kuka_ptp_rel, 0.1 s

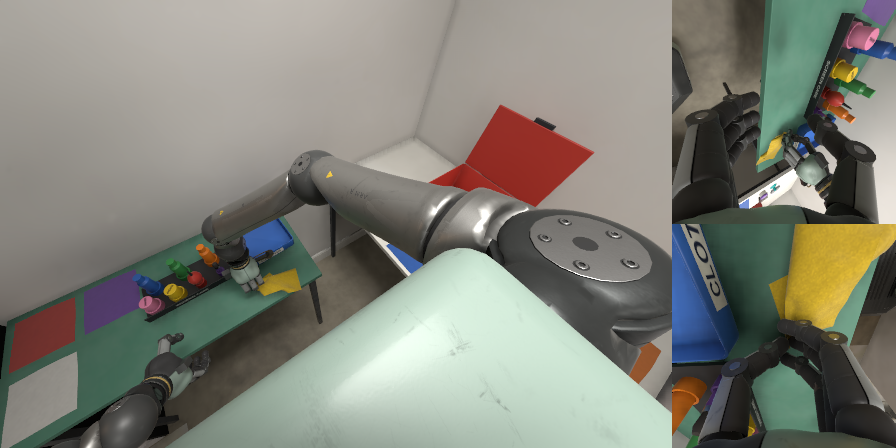R joints 74 -3 -121 58 -54 2 -25, 528 25 28, 0 4 -100, -100 -3 0, 0, tips 0 -3 142, 23 2 144, 0 13 148, -23 1 144. L joints 70 64 -134 130 15 -53 -80, 398 225 120, 57 -14 -81, 82 10 56, 56, tips 0 37 145, 23 -36 147, 0 -36 146, -23 -36 146. Torso joints 870. Base. Camera 115 -37 806, 48 -32 -82, -55 -83 0

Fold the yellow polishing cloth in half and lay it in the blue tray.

R: PTP_REL {A1 -0.29, A2 -0.72, A3 0.11, A4 -0.97, A5 0.00, A6 0.45, A7 -0.15}
R: GRIP(0.5)
L: GRIP(56.0)
